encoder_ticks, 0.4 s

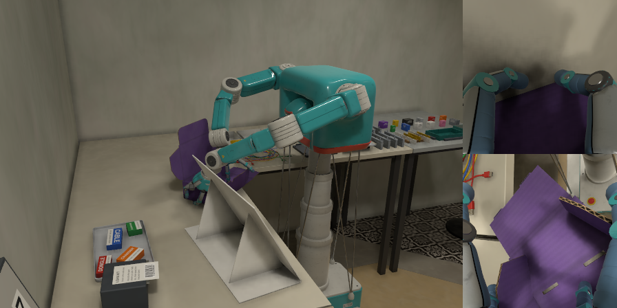R joints 89 9 -105 62 118 -94 25, 366 -70 879, -46 -39 -79, 62 49 -61, 126, tips 0 -82 118, 82 0 117, 0 79 121, -82 0 118. L joints 76 32 -96 69 88 -30 -130, 589 84 839, 34 -40 -85, 93 1 37, 40, tips 0 29 123, 25 0 121, 0 -25 118, -38 0 123. Torso joints 489. Base. Camera 888 1508 1538, -28 -90 -34, -95 31 -1
3059,2145,854,2756,3396,978,2337,126,0,-82,118,82,0,117,0,79,121,-82,0,118,2908,2413,954,2830,3047,1706,574,40,0,29,123,25,0,121,0,-25,118,-38,0,123,489,0,0,2048

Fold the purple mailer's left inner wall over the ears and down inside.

3043,2121,845,2708,3398,956,2315,126,0,-82,118,82,0,117,0,94,103,-81,0,119,2893,2403,950,2816,3038,1721,575,117,0,45,123,55,0,122,0,-89,111,-46,0,123,488,0,0,2048
